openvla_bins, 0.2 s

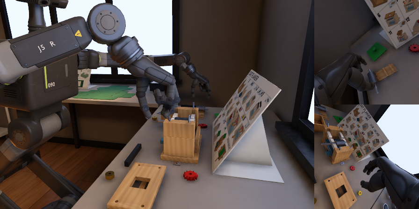R -1 19 500, 2 96 28, 95 -10 28, 26, tips 15 26 125, 24 67 125, 6 67 125, -10 40 66, -21 39 59. L 238 -48 1133, 2 96 28, -97 -5 25, 42, tips 15 -8 125, 15 -86 125, 6 -44 74, -10 -40 66, -22 -39 59. Base. Camera 377, -2 -96 -28

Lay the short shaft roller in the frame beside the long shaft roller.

128 128 128 128 128 128 69 128 128 128 128 128 128 128 128 128 128 128 128 128 128 128 132 133 144 128 128 128 112 128 128 128 128 128 128 128 128 128 128 128 128 128 128 128 128 128 128
